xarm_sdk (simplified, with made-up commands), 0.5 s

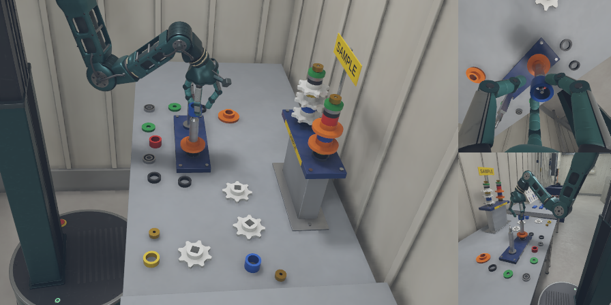R 428 -112 209, 0 0 -100, -99 -14 0, 41, tips 0 -26 152, 26 15 153, -27 15 154. Base. Camera 158 -1297 995, 24 75 -62, 97 -24 9
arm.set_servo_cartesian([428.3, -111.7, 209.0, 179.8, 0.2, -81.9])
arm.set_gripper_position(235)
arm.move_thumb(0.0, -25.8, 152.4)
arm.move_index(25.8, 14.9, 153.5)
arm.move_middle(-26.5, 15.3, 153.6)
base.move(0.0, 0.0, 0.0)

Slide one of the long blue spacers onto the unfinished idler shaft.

arm.set_servo_cartesian([428.3, -111.8, 149.8, 172.7, 0.2, -82.0])
arm.set_gripper_position(152)
arm.move_thumb(0.0, -26.6, 152.1)
arm.move_index(13.4, 8.3, 148.8)
arm.move_middle(-13.8, 8.5, 148.8)
